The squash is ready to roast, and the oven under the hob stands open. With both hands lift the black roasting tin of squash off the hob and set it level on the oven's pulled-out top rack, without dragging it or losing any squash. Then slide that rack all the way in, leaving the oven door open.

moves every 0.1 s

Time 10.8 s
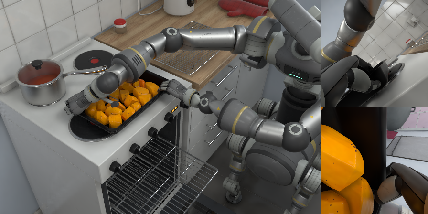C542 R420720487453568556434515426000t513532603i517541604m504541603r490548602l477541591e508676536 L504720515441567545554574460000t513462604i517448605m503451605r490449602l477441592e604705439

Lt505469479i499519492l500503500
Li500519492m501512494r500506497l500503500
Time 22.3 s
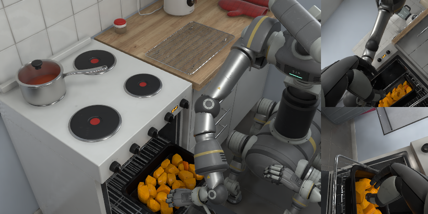C542 R515794435476588540403479490018t513524604i517555605m504556605r490555602l477557592e542718488 L598757440441567545554574460036t513485605i518436606m503437605r490436602l477434592e696699410

R530501502491515504500t500501500i500498500m500498500r500499500l500498500 L512487486e511486501
R529501501491515504500t500502500i500496500m500495500r500497500l500496500 L512487487e510486502
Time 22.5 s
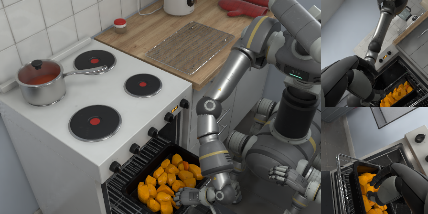C542 R522794436478591536403475502011t513530603i517552604m504555605r490553602l477554592e544720488 L601754437441567545553574460036t513485605i518436606m503437605r490436602l477434592e699696410

R527502502491515505500t499500501m500496500r500497500 L511490489
R525502503490515505500t500502501i500496500m500495500r500495500l500496500 L509491490
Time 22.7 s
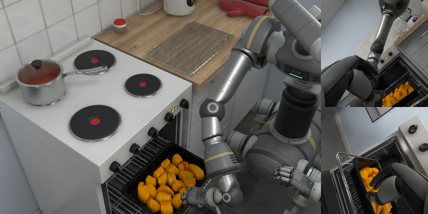C542 R528794436478592532405472516011t513528604i517551605m504552605r490551602l477552592e547721487 L603751435441567545553574460036t513485605i518436606m503437605r490436602l477434592e701693411

R525510506491514504500t500503500m500496500 L509491489
R524517510492514504500t501509497i500495498m500497499 L510490487
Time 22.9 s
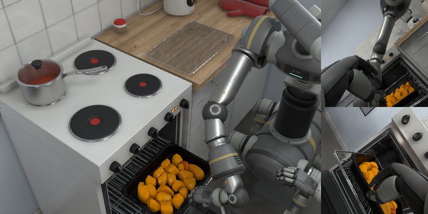C542 R533796437478594528409471528007t513530604i517549605m504549605r490549602l477550592e550724487 L605749432441567545554574460036t513485605i518436606m503437605r490436602l477434592e703692412

R522529517492513505500t500501500i500499500m500499500e515519503 L512488486
R518539522493512505500t500505498i500498499m500499499e518522505 L512487484
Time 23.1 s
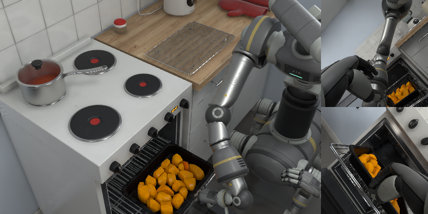C542 R538802441478594524413469539000t513534603i517546604m504548605r490548602l477550592e553728487 L608747429441567545553574460036t513485605i518436606m503437605r490436602l477434592e706690413

R514542523494512504500t501511496i500494499m500497499 L510489486
R511538520494511504500t502519491i500490496m500494497 L507492490
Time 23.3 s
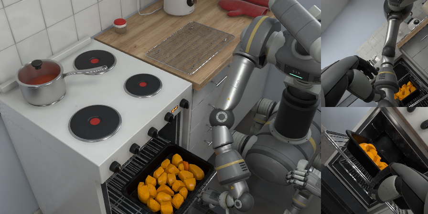C542 R541812446477595522418469549000t513536602i517546604m504547604r490548602l477550592e558734489 L611744426441567545554574460036t513485605i518436606m503437605r490436602l477434592e708689413

R509529516496508503500t502514494i500492497m500496499e519520508 L504495493
R506519511497505502500t500492503i500502501m500502502e514514506 L503496495
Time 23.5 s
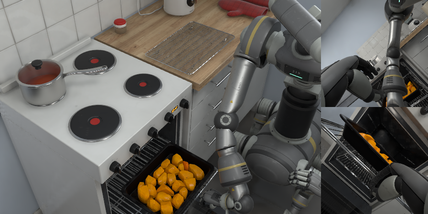C542 R544818449476595520423468555000t513540601i518545604m503545603r490548602l477550592e562738490 L612743424441567545553574460036t513485605i518436606m503437605r490436602l477434592e709688414

R503510506498503501500m500503502
hold
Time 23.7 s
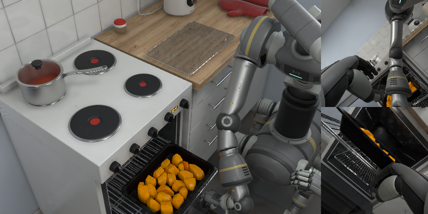C542 R544821451475595519424469557000t513535603i518547605m503546605r490548602l477550592e564740491 L612742424441567545553574460036t513485605i518436606m503437605r490436602l477434592e709688414

Ri500501500
hold
